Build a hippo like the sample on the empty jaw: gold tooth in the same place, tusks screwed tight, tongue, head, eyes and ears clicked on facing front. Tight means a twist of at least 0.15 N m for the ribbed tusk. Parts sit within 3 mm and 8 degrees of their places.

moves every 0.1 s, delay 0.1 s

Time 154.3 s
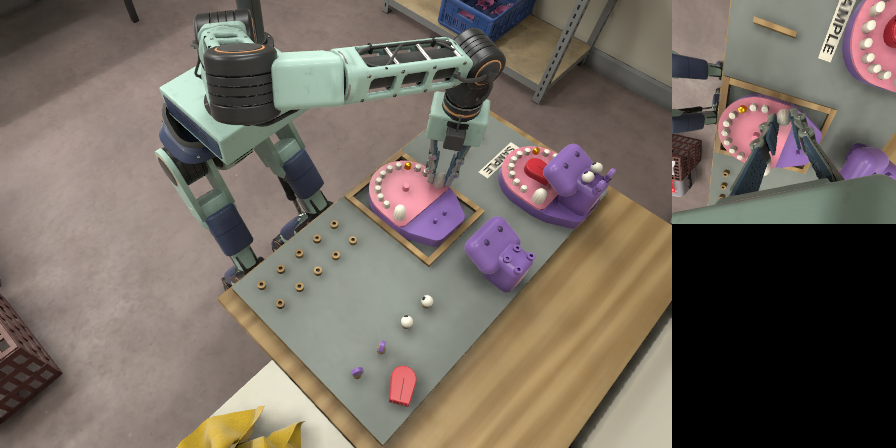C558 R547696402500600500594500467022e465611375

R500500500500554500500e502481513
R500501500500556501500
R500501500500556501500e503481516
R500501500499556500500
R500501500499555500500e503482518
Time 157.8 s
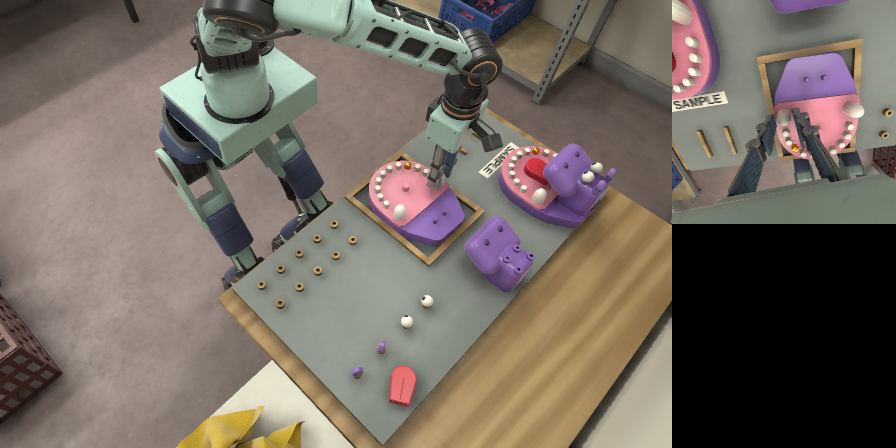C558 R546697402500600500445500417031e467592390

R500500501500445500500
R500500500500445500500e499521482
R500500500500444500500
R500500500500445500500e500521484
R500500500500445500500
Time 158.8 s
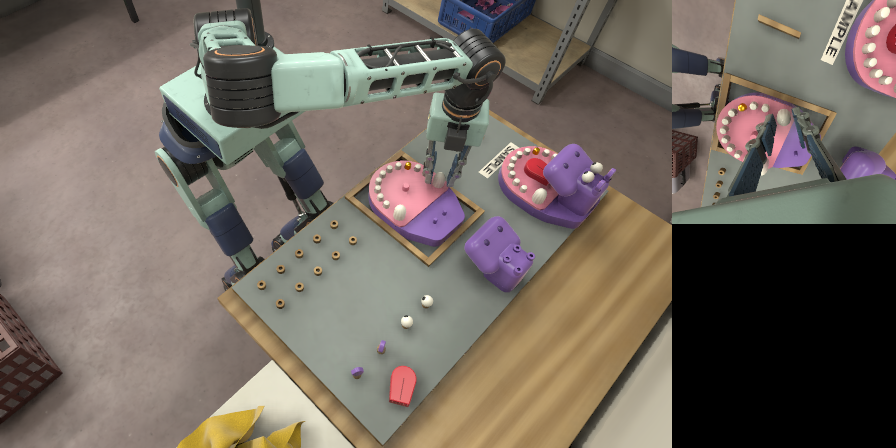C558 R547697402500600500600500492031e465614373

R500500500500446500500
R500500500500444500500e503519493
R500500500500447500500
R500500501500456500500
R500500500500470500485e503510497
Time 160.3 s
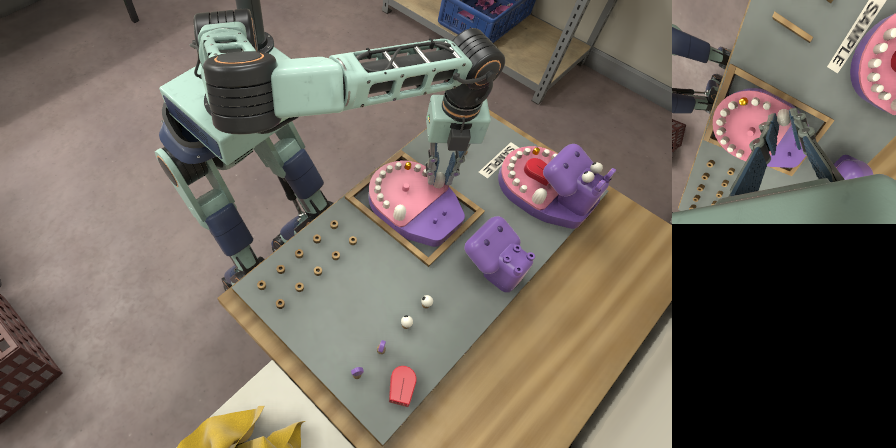C558 R547697402500600500599500486022e465613373

R500501500499555500500e501481512
R500501500500556500500
R500501500500554500500e502482514
R500501501500554501500
R500501501500555501500e503481516
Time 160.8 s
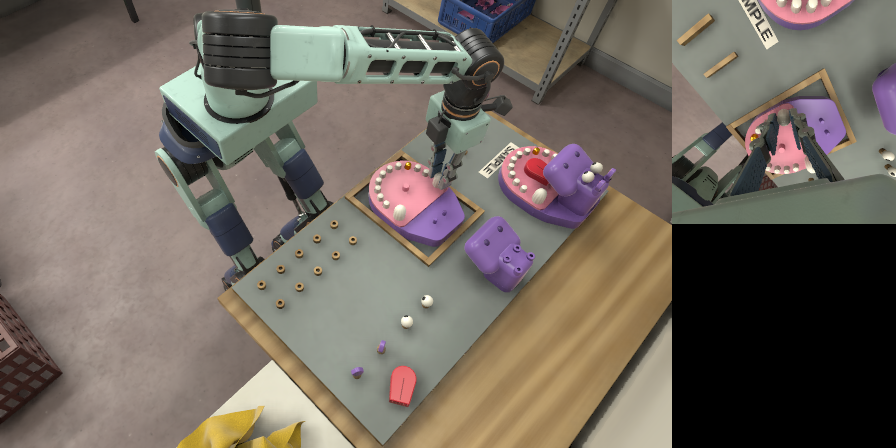C558 R547697402500600500539500408022e465603380

R500502501500555500500
R500502500500554500500e503482518
R500502501500555500500
R500502501500554500500e505484519
R500502501500556500500
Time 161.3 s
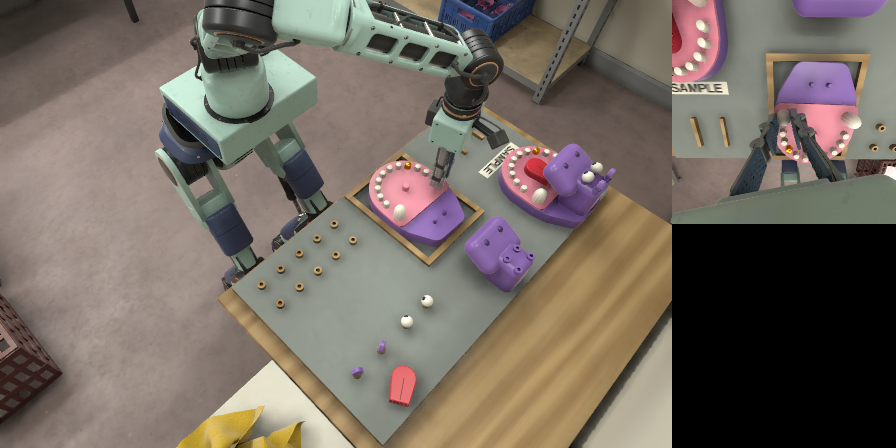C558 R546697402500600500441500419022e467592390

R500502501500554500500e506486519
R500502501500555501500
R500502501500554501500e507488519
R500502501499555501500
R500502501499555501500e507491519
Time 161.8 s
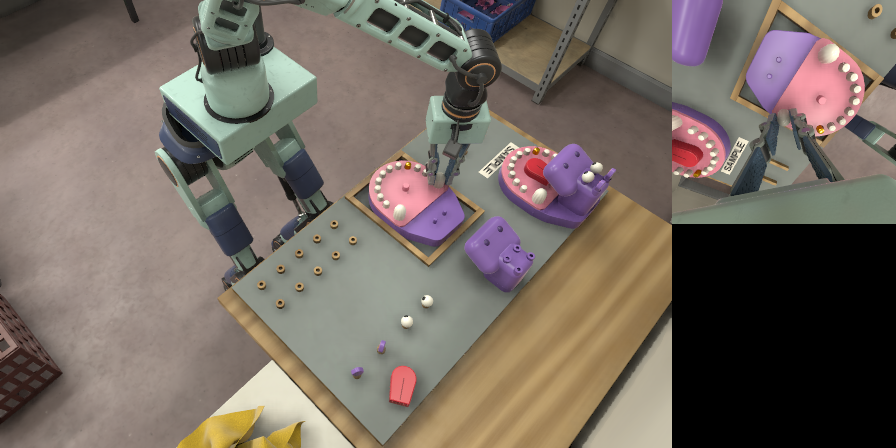C558 R546697402500600500400500510022e470584401

R500502501500554500500
R500502501500555500500
R500502501500551500500e507494514
R500502501500532501500
R500502501500511500500
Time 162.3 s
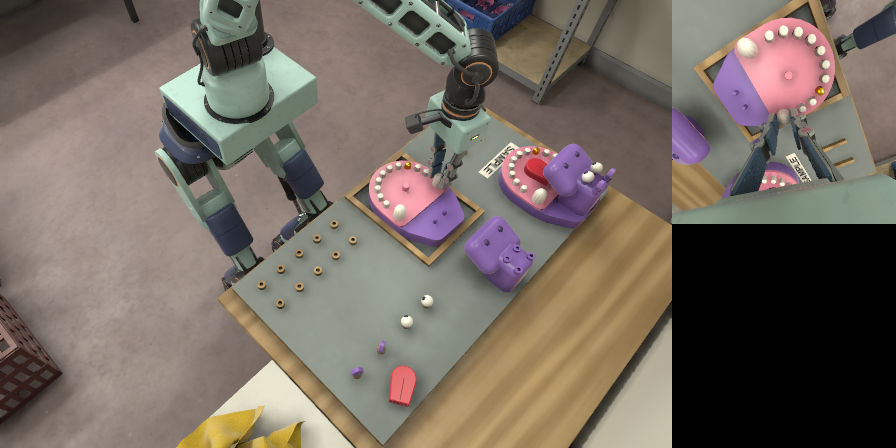C558 R546697402500600500456500590022e473580411

hold
hold
R500500500500500500500
hold
hold
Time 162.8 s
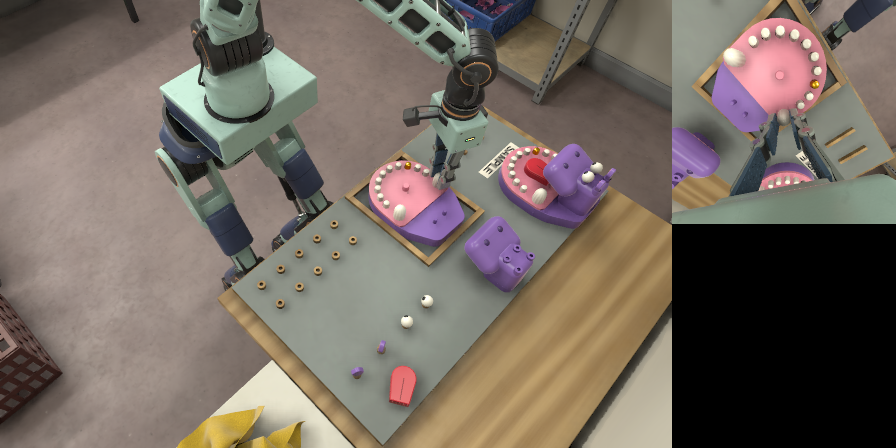C558 R546697402500600500466500594022e473579411

hold
R500501500500476501510
R500502500500453501500
R500502500500445500500e495509481
R500501501500445500500
R500500500500445500500
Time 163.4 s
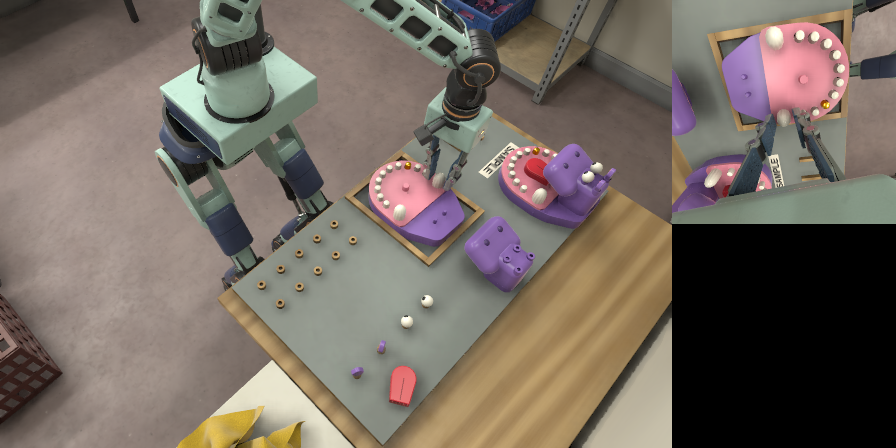C558 R546697402500600500416500553032e472581407

R501500500501446500500e494512479
R500500500501444500500
R500500499500445500500e494514478
R500500501500445500500
R500500500500445500500e495517479
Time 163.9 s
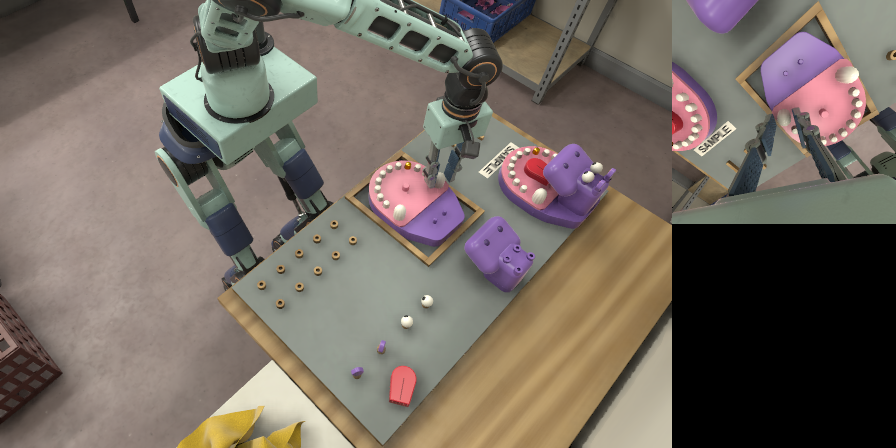C558 R547697402500600500411500455032e468588396

R500500500500445500500
R500501500500446500500e497518480
R500501500500445500500
R500500499500445501500e498521481
R500500500500445501500
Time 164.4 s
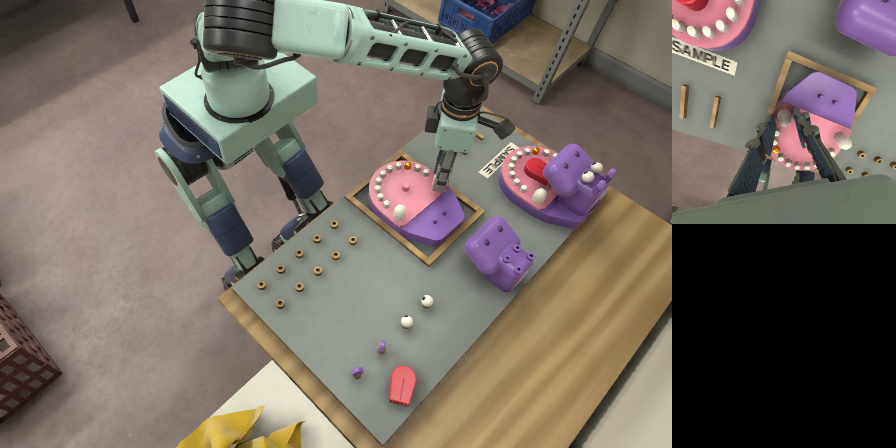C558 R546697402500600500493500400032e466597385

R500500500501445500500
R500500500500445500500e498521484
R500500500500446500500
R500501501500445500500e501521487
R500500500500446500500
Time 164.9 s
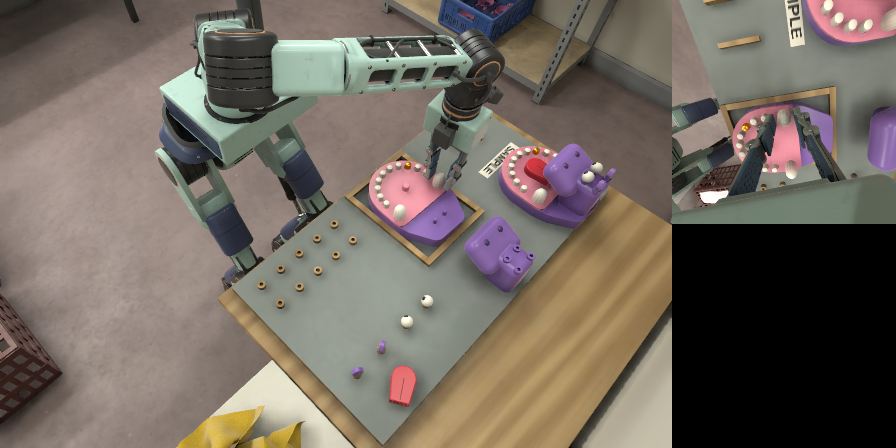C558 R547697402500600500582500443032e465608376

R500500500500446500500e501520489
R500500500500446500500
R500501500500445500500e502519491
R500500500500445500500
R500500500500445500500e502519493
